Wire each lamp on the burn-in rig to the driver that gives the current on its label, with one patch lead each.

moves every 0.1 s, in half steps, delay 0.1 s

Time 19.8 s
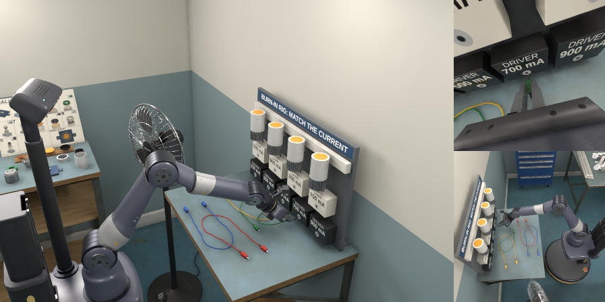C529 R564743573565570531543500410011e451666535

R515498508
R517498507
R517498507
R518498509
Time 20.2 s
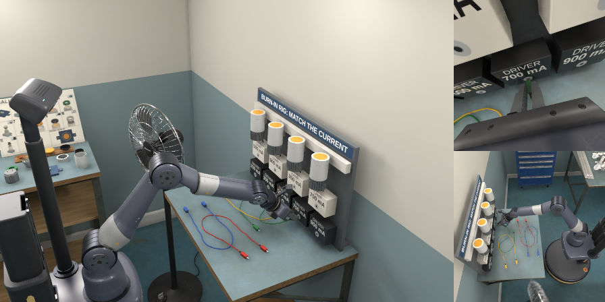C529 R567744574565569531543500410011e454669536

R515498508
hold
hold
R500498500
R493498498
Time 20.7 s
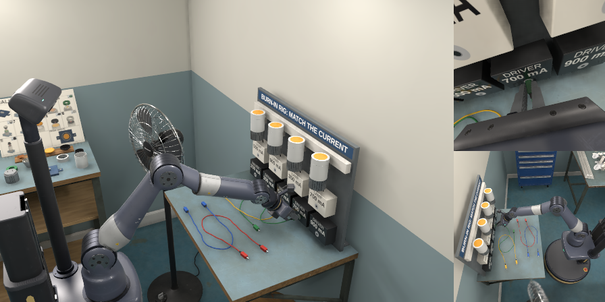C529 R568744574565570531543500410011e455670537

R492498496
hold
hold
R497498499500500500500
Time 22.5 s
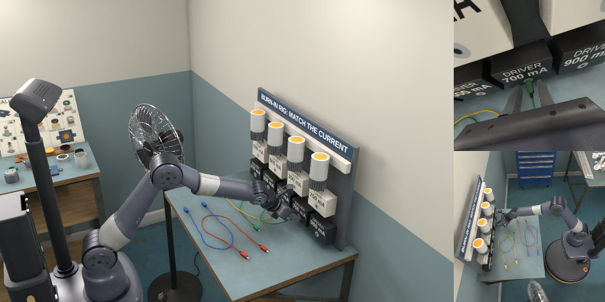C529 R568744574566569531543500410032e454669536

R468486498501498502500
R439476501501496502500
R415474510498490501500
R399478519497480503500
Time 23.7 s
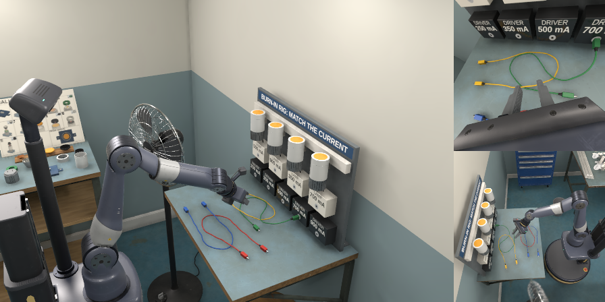C529 R516735590539575554582499442032e424651532

R427492552495462504500
R436494553494462502500
R446496554494464502500
R453496556495464504500
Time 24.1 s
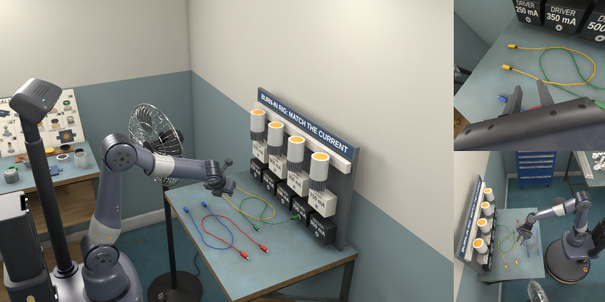C529 R500733602521578559595499468032e420650533

R462496557493462504500
R474496555494462502500
R483498556494464500500
R493498555494464500500
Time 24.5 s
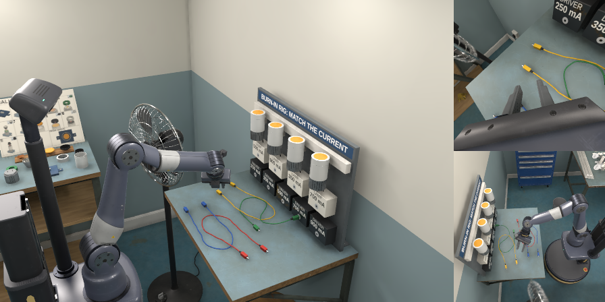C529 R493733615503581558600500495032e424652538

R503500554494464500500
R511500551496462499500
R518502549496464499500
R525502549496464499500
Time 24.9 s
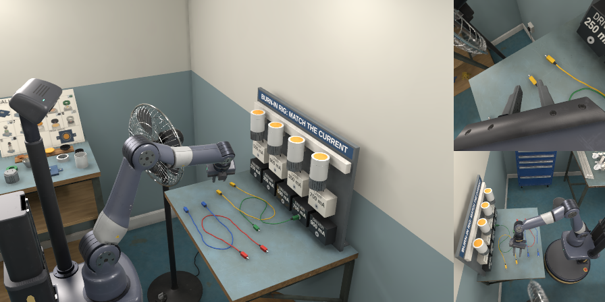C529 R494733626488584553597500523032e433658548

R532502546495464497500
R537502542495466497500
R544504542497470497500
R547508539497476497500
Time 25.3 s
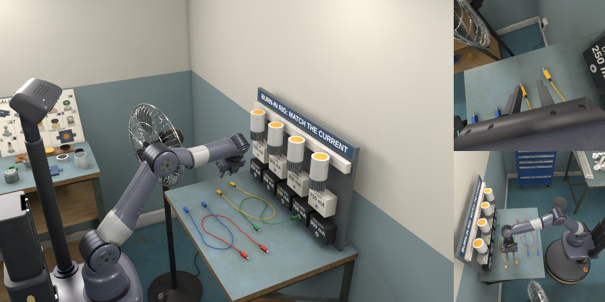C529 R501734637476587544588500548032e446671559

R539506529499486498500
R529504518500494500500
R520500510
R513504506502500499500
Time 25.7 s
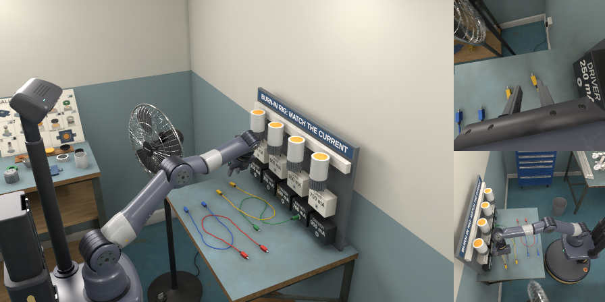C529 R509736643472587540583501556032e457689568

R505502503
R502500499
hold
hold
R499500498
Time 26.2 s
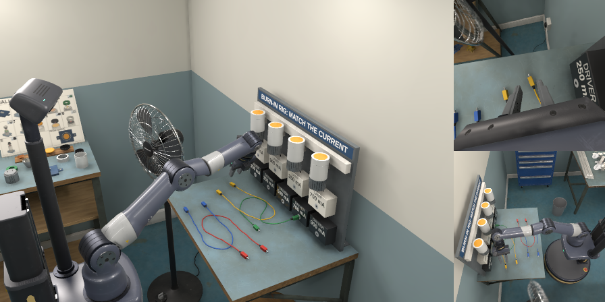C529 R511737644472587540583500556032e459692569

R498506501508500506500
R497514503519500513500
R496528506527502516500
R494542508527502518500
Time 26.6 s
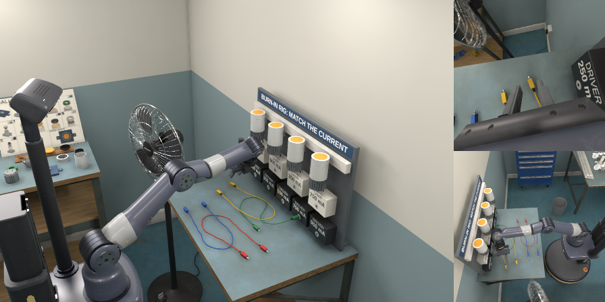C529 R510739644467581548583500556032e460692567

R492548507522500514500
R494546506513500506500
R495534504505500503500
R498522501
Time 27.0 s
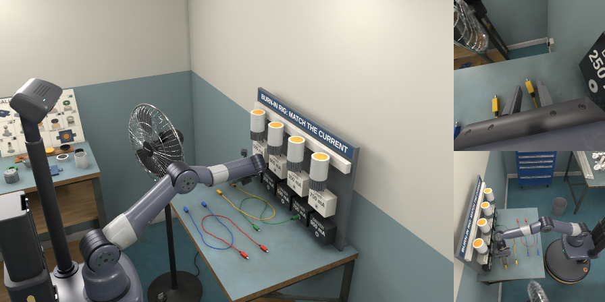C529 R509750646461571559583500556032e462693565

R499512498
hold
R499500498
hold
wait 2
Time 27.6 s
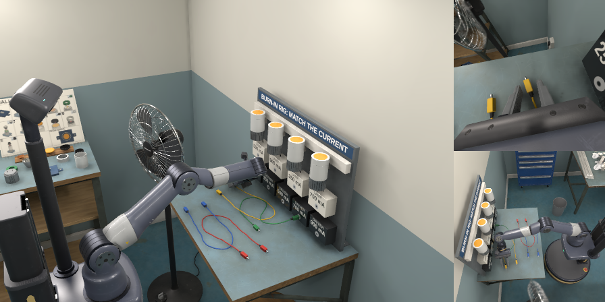C529 R509752647461571559583500556032e463695566

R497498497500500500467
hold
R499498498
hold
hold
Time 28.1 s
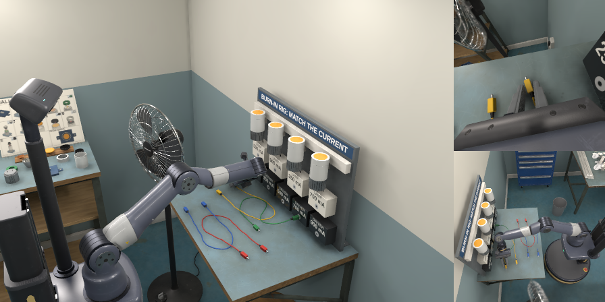C529 R509752646461571558583500556015e463694566

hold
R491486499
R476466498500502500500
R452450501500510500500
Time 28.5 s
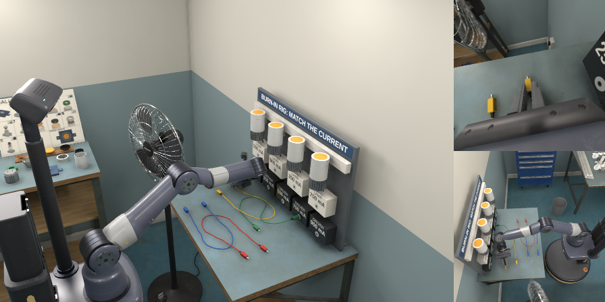C529 R509752647461571558583500556011e462694566

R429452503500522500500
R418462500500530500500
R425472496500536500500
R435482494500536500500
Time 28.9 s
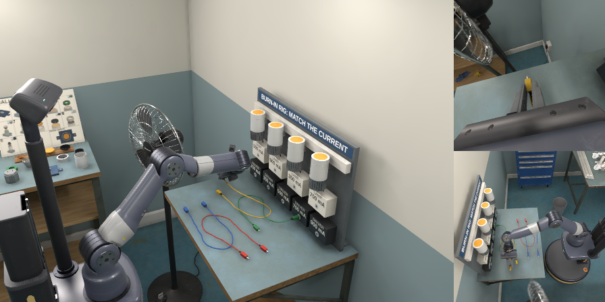C529 R495742647470571564590500543013e448674561

R442486492500538500500
R451488487500538500500
R456488481500536500500
R467492477500536500500
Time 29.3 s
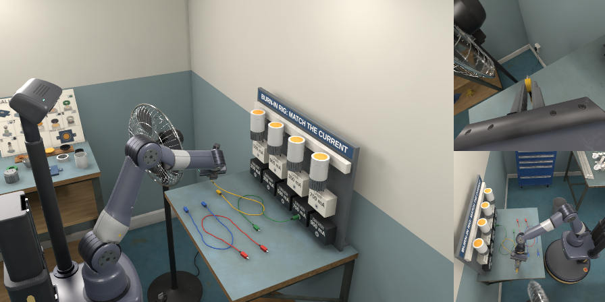C529 R483739646489571570599500515011e432660554

R477494474500538500500
R488496470498538501500
R501498466500538500500
R514500461500536500500
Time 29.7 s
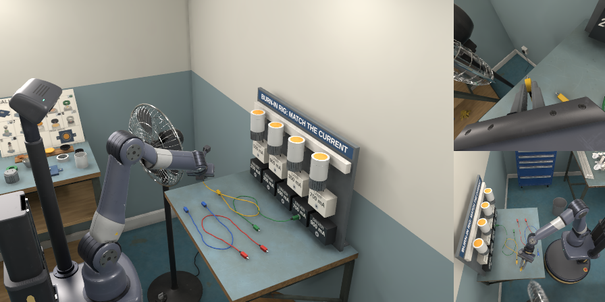C529 R477738640509571570599500486011e421653547

R528500457500538500500
R541502452500538500500
R551504449500538500500
R564504445500538500500
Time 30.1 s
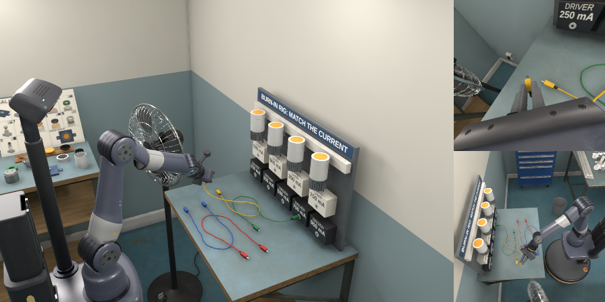C529 R483738632528571565591500459011e416651543

R576504443499538498500
R586506442498538501500
R592506442500538500500
R598508440500538500500
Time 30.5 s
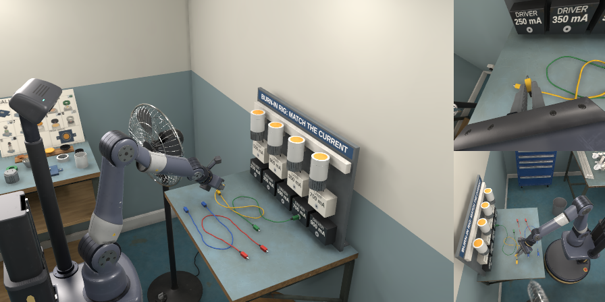C529 R499739620545571554576500435011e419651542

R600508441499538498500
R602508445499536498500
R602506447500532500500
R602506451500524500500
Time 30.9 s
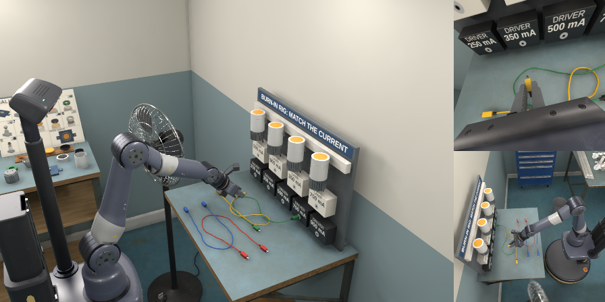C529 R520741608558571540556500417011e427655543

R597506457500518500500
R585506465500512500500
R566504476
R546502487
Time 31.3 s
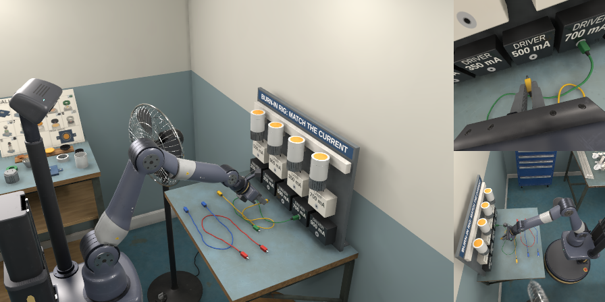C529 R542743599563571531543501410011e439661545

R530502494
R516500497
R508498497
R502498499
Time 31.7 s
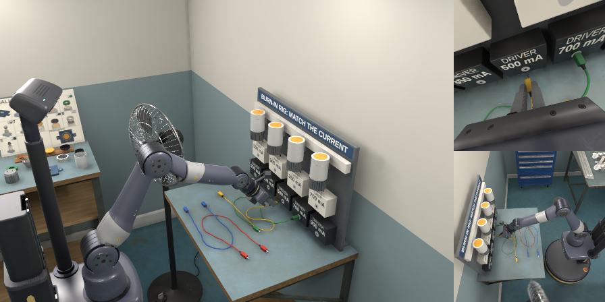C529 R549744597563571531543500410011e444664545

hold
hold
hold
hold
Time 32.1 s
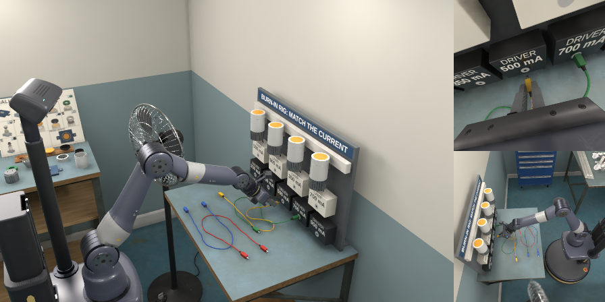C529 R550744597563571531543500410011e445664545

hold
hold
R505498503501502497500
R511498507
R513500508
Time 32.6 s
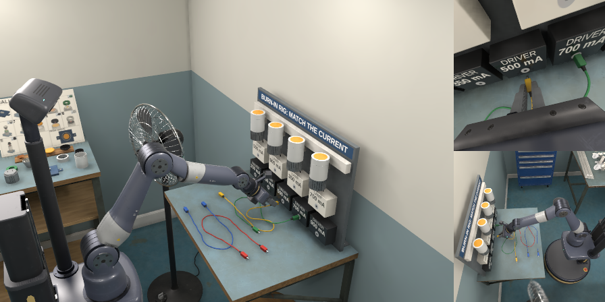C529 R550744598564571530543500410011e445664546

R515500508
R517498507
R517496507
R518498509
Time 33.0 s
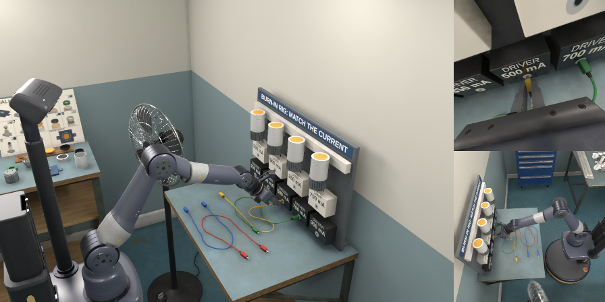C529 R554744599564571530542500409011e447667547

R520498508
R515498508
hold
R515498506
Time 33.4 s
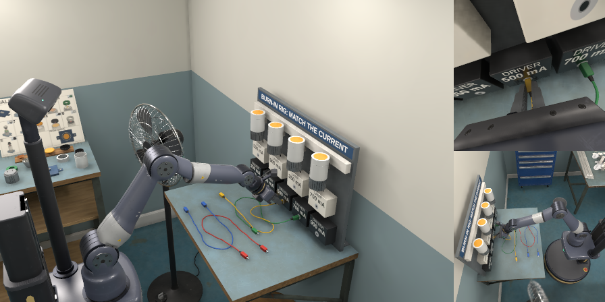C529 R555744600563572530542500409011e449668548

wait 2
R504498501
R495498497
R494498496
hold
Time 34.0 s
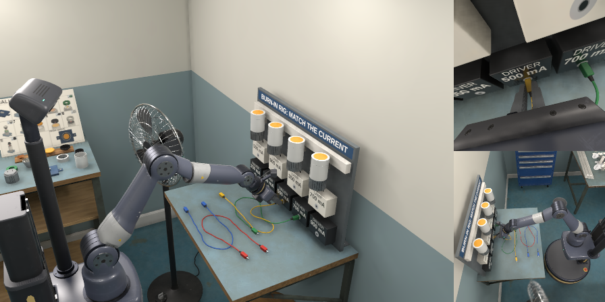C529 R555744600564571530542500409011e448668548

hold
R495498497500500500519
hold
hold
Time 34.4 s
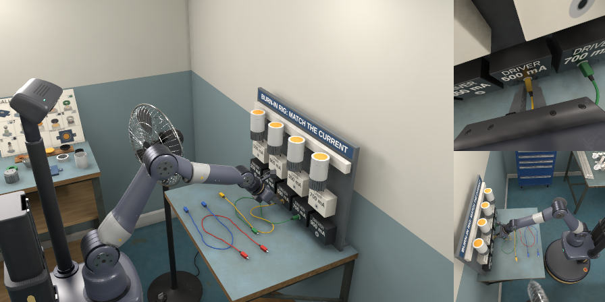C529 R555744600564570530542500409019e448667548

hold
hold
hold
R490490491500502500500
R475474477500504500500
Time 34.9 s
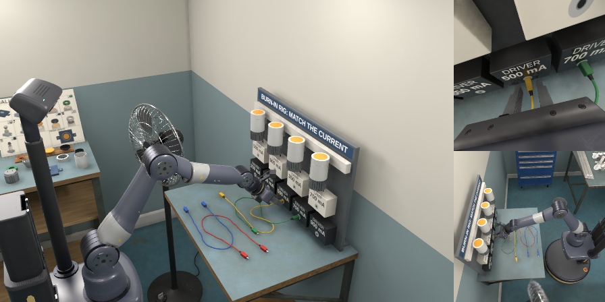C529 R554744600564570530543500409030e448667547

R466466463500512500500
R468468456500524500500
R472478455500532500500
R476482453500536500500
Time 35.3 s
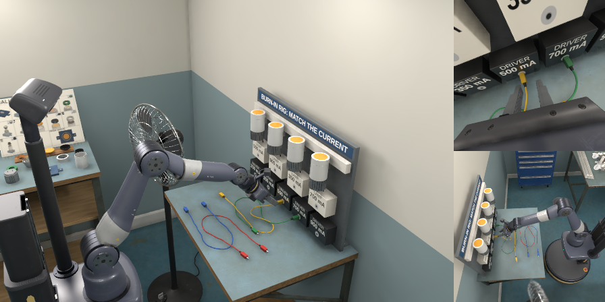C529 R549738593567570524533500406030e441661544

R480482452500538500500
R480484448499538498500
R480486446500538500500
R479488444500538500500
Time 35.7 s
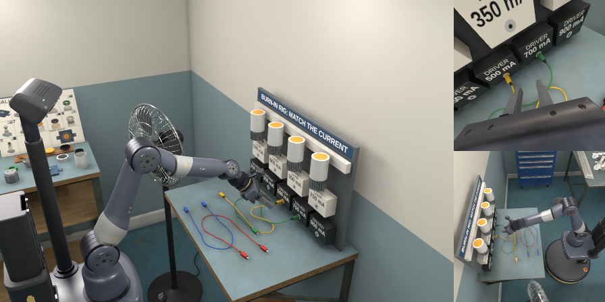C529 R544735583571570505507500400030e435658543

R479490444500538500500
R481492443500538500500
R481494443500538500500
R482496445500536500500
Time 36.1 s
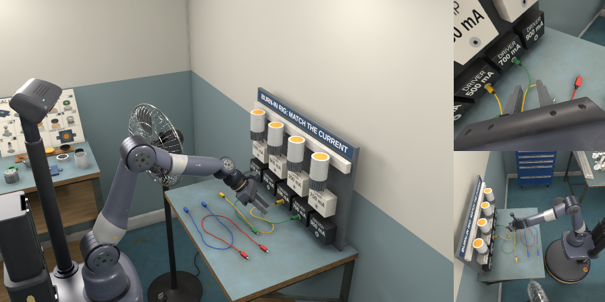C529 R540733571569570485478500402030e432656542

R483496444500538500500
R484498446500538500500
R485500448498536501500
R486500452500536500500
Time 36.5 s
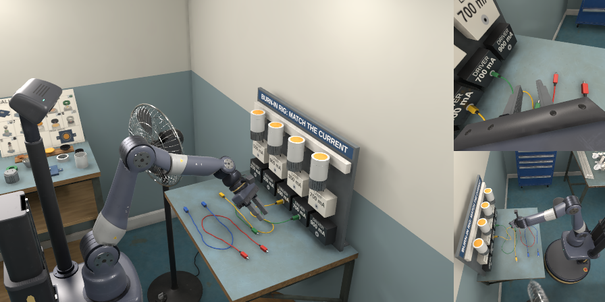C529 R536733559562570466452500412030e432656542

R487502456500536500500
R489502460500534500500
R490506463500530500500
R492506471500524500500
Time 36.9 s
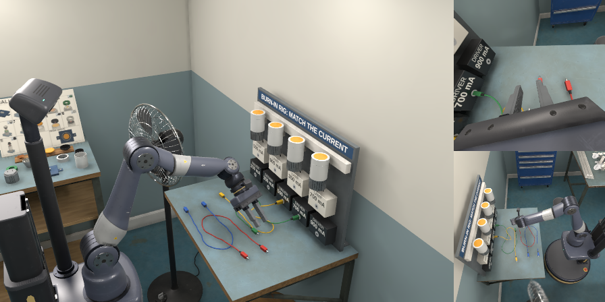C529 R534733549551570451430500428030e435658542

R492508475500516500500
R494510481
R496508487500502500500
R498504494
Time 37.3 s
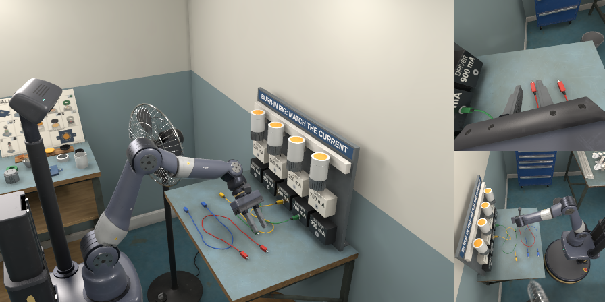C529 R532735544545570445422500437030e437659542

R499502498
hold
hold
hold
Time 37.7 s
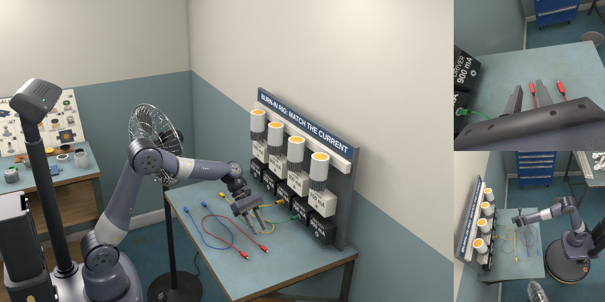C529 R532736543544570445422500438030e437659542

R501504497509502508500
R503510495517504513500
R504516492523504518500
R504522492528504520500
